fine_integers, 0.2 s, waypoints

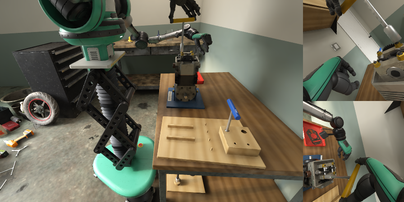R 389 83 1215, 23 -36 -91, 83 56 -1, 96, tips 23 -12 121, 22 117 119, 5 117 125, -15 130 111, -33 115 94. L 535 156 1044, 31 -50 -81, -37 72 -59, 7, tips 15 -32 124, 15 -63 125, 6 -44 74, -10 -40 66, -22 -39 60. Base. Camera 313 -736 1242, -11 85 -51, 99 9 -6
38940,8266,121502,12765,24286,-3001,9600,2259,-1216,12051,2221,11701,11891,465,11693,12493,-1500,12987,11081,-3347,11514,9437,53547,15601,104428,-6889,27393,-8811,668,1484,-3161,12425,1520,-6279,12535,623,-4379,7398,-961,-4004,6565,-2168,-3906,5959,0,0,0

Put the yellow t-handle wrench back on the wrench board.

38847,8378,121066,12778,24360,-3066,9600,2119,-198,12289,2212,11656,11877,526,10429,12824,-1530,12923,11078,-3413,11613,9351,53606,15632,104346,-6899,27400,-8811,690,1485,-3167,12448,1506,-6222,12537,639,-4369,7315,-1008,-4009,6574,-2156,-3906,5967,2,0,0
